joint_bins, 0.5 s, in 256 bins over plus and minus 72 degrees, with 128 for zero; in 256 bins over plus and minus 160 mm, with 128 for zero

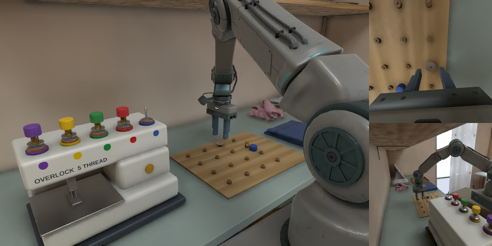R joints 12 55 -22 79 24 51 44, 614 -261 59, 0 1 -100, 100 8 0, 43. Torso joints 537. Base. Camera -44 329 418, 79 -51 -34, -55 -83 -2

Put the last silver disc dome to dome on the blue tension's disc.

129 132 130 127 129 124 127 99 128 128 128 128
